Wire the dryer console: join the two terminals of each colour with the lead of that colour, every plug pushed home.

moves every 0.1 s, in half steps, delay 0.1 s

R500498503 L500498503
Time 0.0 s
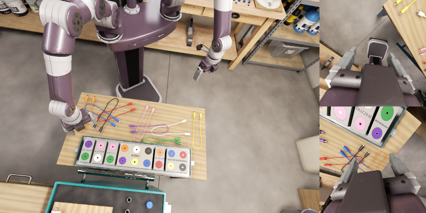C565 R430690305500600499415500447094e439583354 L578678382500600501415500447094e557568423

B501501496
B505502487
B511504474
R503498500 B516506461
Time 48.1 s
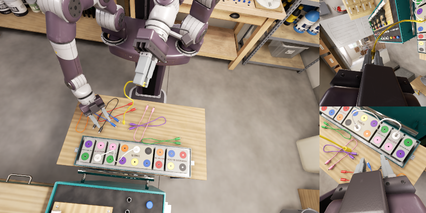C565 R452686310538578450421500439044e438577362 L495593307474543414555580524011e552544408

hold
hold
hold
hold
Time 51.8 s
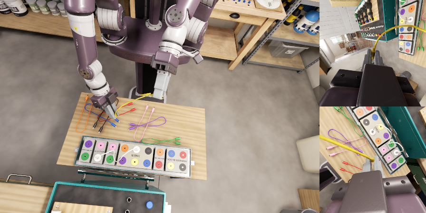C565 R466667313529584454457469415011e453560375 L511613308482559421539578549011e551545406

R511384479462434524500 L535616503541498535500
R530382480457434518500 L527618511544504538500
R545382480451434515500 L519620518550506539500
R556386478446436512500 L509616522555498539500
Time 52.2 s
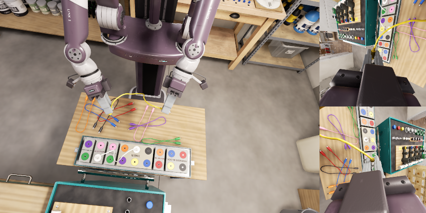C565 R467643309536576447508440420011e454551389 L519639308468576443517564575011e548547391

R564392478443436512500 L501612521559488540500
R574398480440438515500 L492606524561480536500
R583400480440442515500 L485598522558476533500
R590402482444448514500 L478594520546478526500
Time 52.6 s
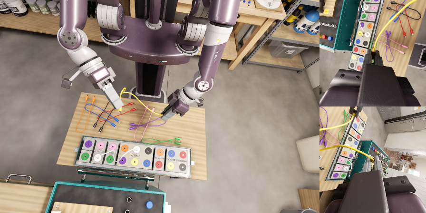C565 R481620304555558440545419463011e455549396 L519664312448582475497527596011e551558364

R595404482451456512500 L471588516530484518500
R587418487467472509500 L470572512517490509500
R568436494481486504500 L471552507506496503540
R538462500492494500500 L483526505499500499540
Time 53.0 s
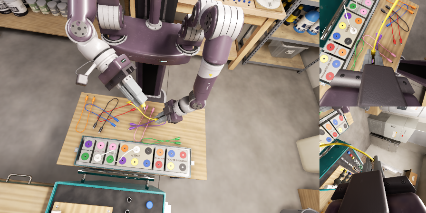C565 R500601300568545442559419506011e458548397 L514683315439578490483499598011e550573348

L493506504497500500537
R503496503 L499498501497500500500
L504498502
L520498504
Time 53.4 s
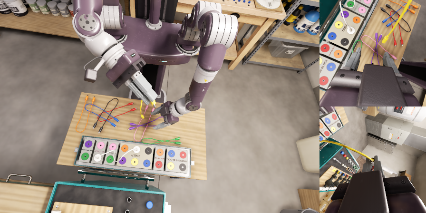C565 R505597299569543442559420510011e459548397 L511686316438578489482500598066e549576346

L538498508
L543498511
L536498510
L522498506
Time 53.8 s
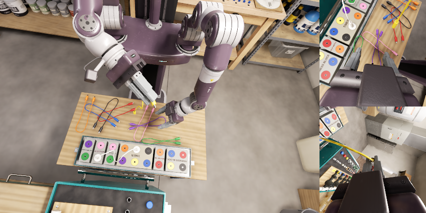C565 R505597299569543442559420510011e459548397 L518686317438578489482500598066e554575347

hold
hold
hold
hold
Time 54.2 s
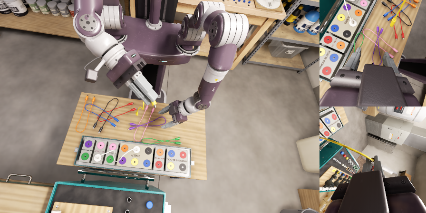C565 R505597299569543442559420510011e459548397 L521686317438578489483500598066e556575347

hold
L498498504
hold
hold
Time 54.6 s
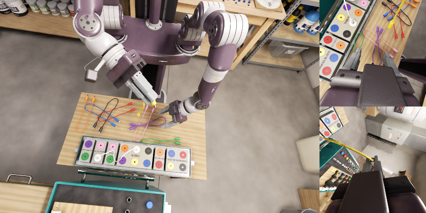C565 R505597299569543442559420510011e459548397 L521686317439578489483500598066e556575347

hold
hold
hold
hold
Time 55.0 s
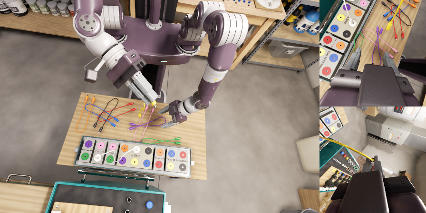C565 R505597299569543442559420510011e459548397 L521686318439578489483500598066e556575347

hold
hold
hold
hold
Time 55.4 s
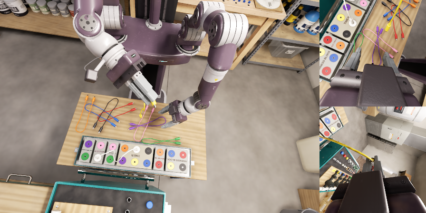C565 R505597299569543442559420510011e459548397 L521686318439578489483500598066e556575347

hold
hold
hold
hold
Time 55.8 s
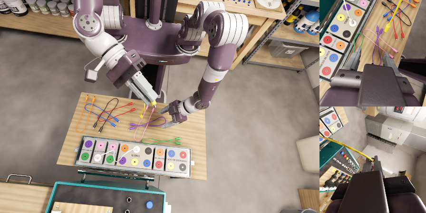C565 R505597299569543442559420510011e459548397 L521686318439578489483500598066e556575347

hold
hold
hold
hold
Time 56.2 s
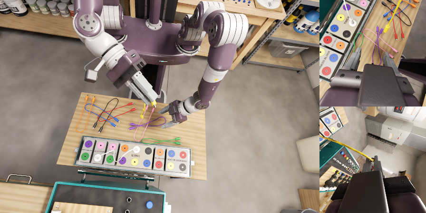C565 R505597299569543442559420510011e459548397 L521686318439578489483500598066e556575347

hold
hold
hold
hold
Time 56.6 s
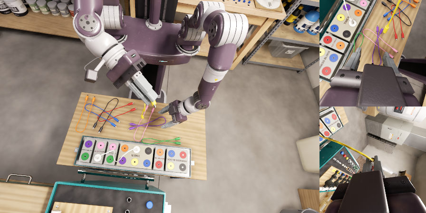C565 R505597299569543442559420510011e459548397 L521686318439578489483500598066e556575347

hold
hold
hold
hold
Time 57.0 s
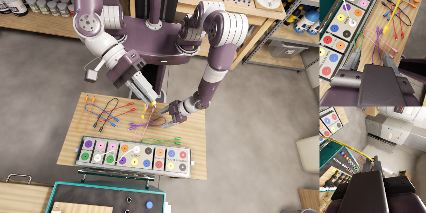C565 R505597299569543442559420510011e459548397 L521686318439578489483500598066e556575347

hold
L464506517506504500478
L430512530510506499500
L417512525510506496500
L422508516506504495500
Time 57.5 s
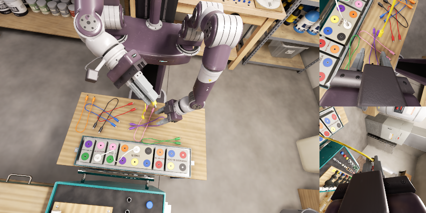C565 R505597299569543442559420510011e459548397 L514688321439579493485497599044e550576346

L449502507503502497500
L481500504
hold
hold
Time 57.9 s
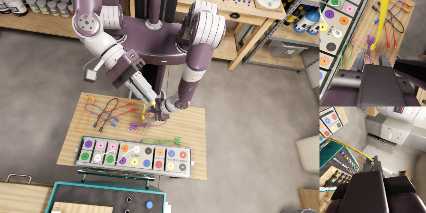C565 R505597299569543442559420510011e459548397 L502689323441581497487494599044e541577346

hold
hold
hold
L482498498499500496500
